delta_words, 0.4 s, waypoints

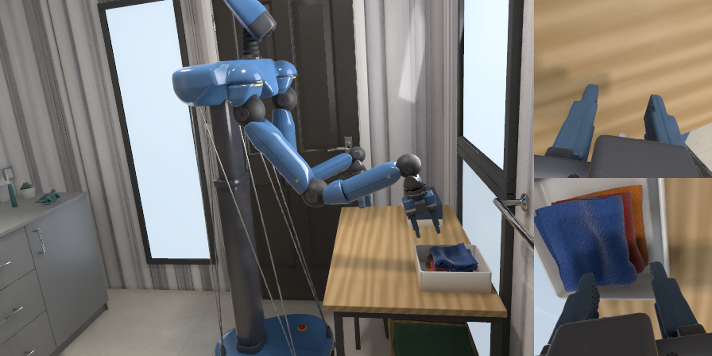R 455 555 1276, 23 97 -5, -95 24 22, 50. L 371 630 1802, 6 96 -27, -65 -17 -74, 45. Base. Camera 712, -3 25 97, 99 11 0

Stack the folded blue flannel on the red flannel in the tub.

R left 73 up 10 away 30 tipnear 1 tipright 6 open 17 L left 1 B500500500
